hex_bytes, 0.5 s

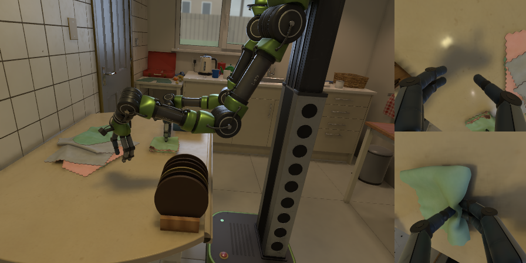R -138 544 1248, 1 92 -40, -2 40 92, 2, tips 0 -16 145, 12 3 147, -12 4 146. L -262 439 838, 0 100 0, -73 0 69, 50, tips 0 34 145, 12 -33 147, -12 -33 147. Base. Camera 1342, 2 36 93, 100 -6 0

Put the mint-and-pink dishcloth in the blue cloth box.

81171F67772E81E857FFF8008008008008008008008008008008008008008008009AB800800800800800800800800800800800800
